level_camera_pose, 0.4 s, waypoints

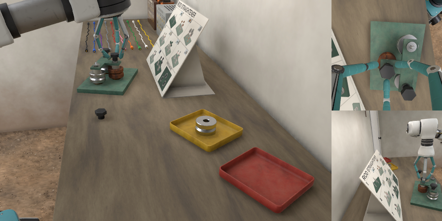R -188 354 1137, 0 100 0, -82 0 57, 42, tips 0 -27 199, 24 14 199, -24 14 199. Base. Camera 465, 0 46 89, 100 0 0
R453589534500600500418500557042t500500500i500500500m500500500 B500500500

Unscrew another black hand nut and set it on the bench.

R453588534500600500426500567028t500509500i495497500m508495500
